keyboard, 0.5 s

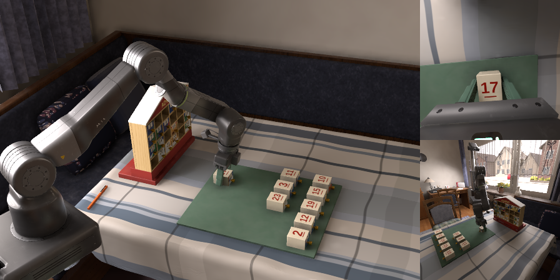R -8 1107 1577, -16 98 7, 41 0 91, 55. Base. Camera 1134, -2 52 85, 100 5 0

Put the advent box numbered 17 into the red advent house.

> d5 r3 s2 i3 j6
